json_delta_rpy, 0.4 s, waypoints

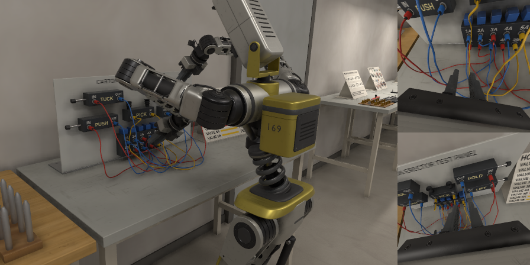R 509 -85 368, 71 1 -70, 1 -100 -1, 23. L 474 99 131, 72 24 -65, 0 -94 -35, 24. Base. Camera -539 887 526, 67 -69 -27, -72 -70 2

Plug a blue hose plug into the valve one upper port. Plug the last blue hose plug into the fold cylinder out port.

{"right": {"position": {"x": -70.6, "y": -0.3, "z": 23.0}, "rotation": {"roll": -0.1, "pitch": 0.3, "yaw": -0.1}}, "left": {"position": {"x": -83.6, "y": -2.7, "z": 17.8}, "rotation": {"roll": 0.1, "pitch": 0.1, "yaw": 0.3}}, "base": {"forward": -0.1, "left": 0.0, "turn_left": 0.0}}
